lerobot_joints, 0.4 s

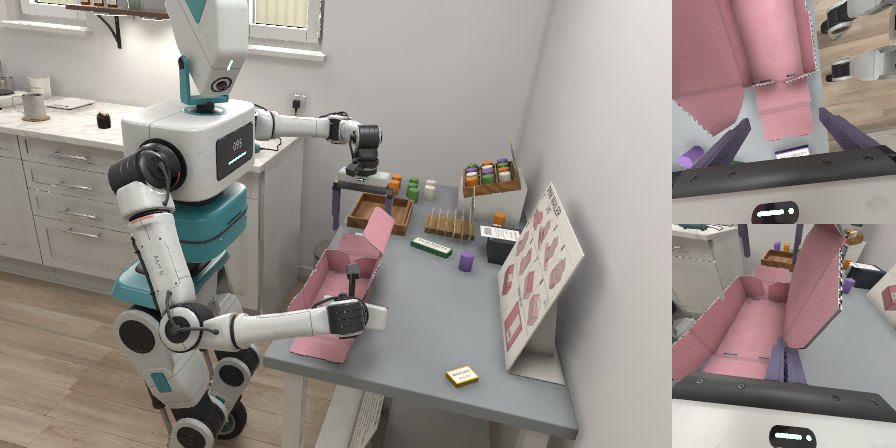R joints 31 25 -15 81 -90 90 -71, 500 -105 901, -1 87 -49, 100 0 -2, 2. L joints 83 40 -75 109 -93 101 -27, 435 162 971, 3 0 -100, -100 7 -3, 128. Torso joints 373. Base. Camera 623 -1055 1554, -19 89 -42, 97 24 7
{"right_j1.pos": 30.8, "right_j2.pos": 25.4, "right_j3.pos": -15.2, "right_j4.pos": 80.9, "right_j5.pos": -90.3, "right_j6.pos": 89.7, "right_j7.pos": -70.6, "right_grip.pos": 2, "left_j1.pos": 83.0, "left_j2.pos": 40.3, "left_j3.pos": -75.4, "left_j4.pos": 108.7, "left_j5.pos": -93.2, "left_j6.pos": 100.6, "left_j7.pos": -26.8, "left_grip.pos": 100, "t1.pos": 372.7, "forward.pos": 0.0, "left.pos": 0.0, "turn_left.pos": 0.0}

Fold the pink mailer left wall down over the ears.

{"right_j1.pos": 30.4, "right_j2.pos": 25.4, "right_j3.pos": -15.3, "right_j4.pos": 80.8, "right_j5.pos": -90.7, "right_j6.pos": 89.4, "right_j7.pos": -70.9, "right_grip.pos": 0, "left_j1.pos": 81.5, "left_j2.pos": 52.5, "left_j3.pos": -73.8, "left_j4.pos": 119.1, "left_j5.pos": -97.6, "left_j6.pos": 94.7, "left_j7.pos": -55.6, "left_grip.pos": 69, "t1.pos": 372.3, "forward.pos": -0.1, "left.pos": -0.1, "turn_left.pos": 0.0}
